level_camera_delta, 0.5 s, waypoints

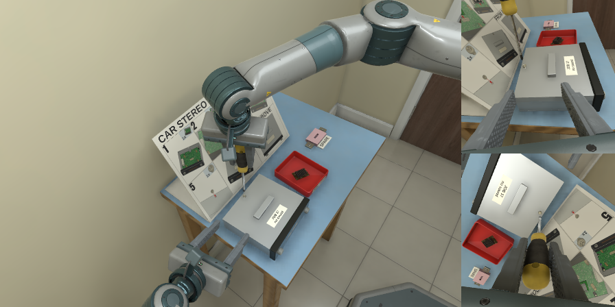R -14 593 472, 5 98 21, -97 0 24, 33. L -51 715 343, 42 47 78, 88 0 -48, 70. Base. Camera 815, -5 77 64, 100 7 0

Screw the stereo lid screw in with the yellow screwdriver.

R500518496501502499467 L500500500500500500500 B500500500
